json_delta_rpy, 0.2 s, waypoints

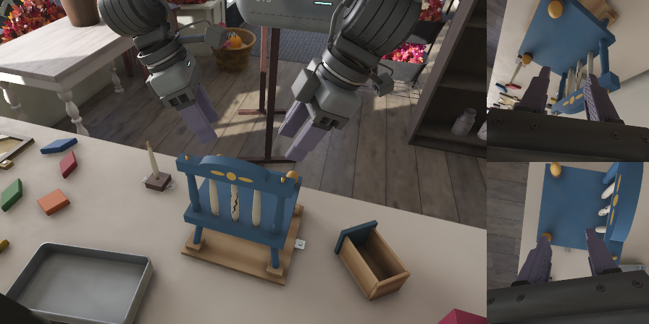R 441 -64 272, -8 40 -91, 94 33 6, 48. L 436 83 272, 12 -39 -91, 90 43 -6, 47. Base. Camera 830 139 587, -69 -25 -68, -33 94 -1

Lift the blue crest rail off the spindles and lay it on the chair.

{"right": {"position": {"x": 21.0, "y": 1.7, "z": 12.3}, "rotation": {"roll": 7.1, "pitch": 2.4, "yaw": -3.9}}, "left": {"position": {"x": 18.6, "y": -1.4, "z": 14.3}, "rotation": {"roll": -6.9, "pitch": -3.0, "yaw": -5.3}}, "base": {"forward": 0.1, "left": 0.1, "turn_left": 0.0}}
